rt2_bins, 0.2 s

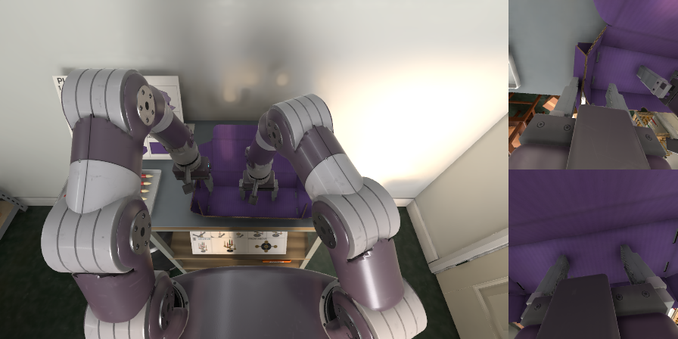R 431 -13 15, 0 0 -100, -1 -100 0, 92. L 420 168 97, 0 -8 -100, -4 -100 8, 50. Base. Head 0 55. Camera 12 1 770, 57 0 -82, 0 -100 0

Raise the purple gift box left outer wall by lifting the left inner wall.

0 128 128 128 128 128 128 3 127 100 130 128 128 128 120 128 128 128 128 128
